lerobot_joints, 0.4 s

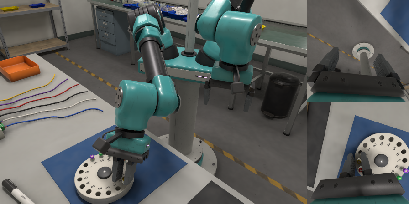R joints -22 81 40 -39 45 -141, 900 61 50, 47 2 -88, 4 -100 0, 19. L joints -6 37 96 -26 52 23, 654 257 162, 0 0 -100, 0 -100 0, 94. Camera 1232 265 500, -79 -30 -53, -36 93 0
{"right_j1.pos": -21.6, "right_j2.pos": 80.8, "right_j3.pos": 40.2, "right_j4.pos": -38.9, "right_j5.pos": 44.6, "right_j6.pos": -140.7, "right_grip.pos": 20, "left_j1.pos": -6.2, "left_j2.pos": 36.5, "left_j3.pos": 96.4, "left_j4.pos": -25.5, "left_j5.pos": 52.2, "left_j6.pos": 22.9, "left_grip.pos": 100}

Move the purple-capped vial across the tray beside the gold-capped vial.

{"right_j1.pos": -20.0, "right_j2.pos": 72.8, "right_j3.pos": 55.9, "right_j4.pos": -50.7, "right_j5.pos": 38.4, "right_j6.pos": -125.1, "right_grip.pos": 20, "left_j1.pos": -6.2, "left_j2.pos": 36.6, "left_j3.pos": 96.4, "left_j4.pos": -25.5, "left_j5.pos": 52.2, "left_j6.pos": 22.9, "left_grip.pos": 100}
